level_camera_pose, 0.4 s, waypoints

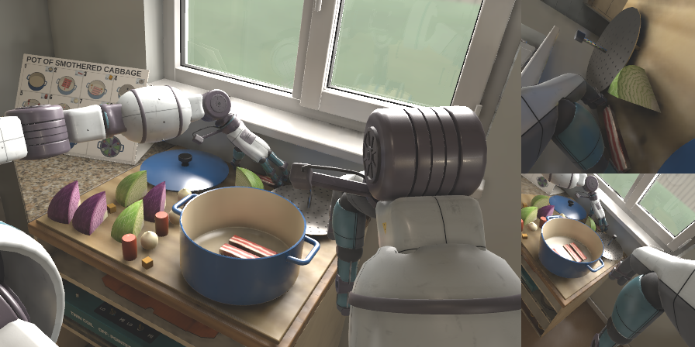R 143 377 462, 0 100 1, 11 -1 99, 119, tips 21 -14 152, 30 130 154, 6 130 154. L 49 636 1165, 24 90 36, -87 4 49, 119, tips 22 20 148, 29 -132 152, 5 -137 151. Base. Camera 672, 4 48 88, 100 -9 0
R536594366500600501511499599119t500500500i500500500m500500500 L512659541524590536413504549119t500500500i500500500m500500500 B500500500

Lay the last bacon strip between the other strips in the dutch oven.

R536594365500600501511499599119 L513661542524590537413503549119i500495497
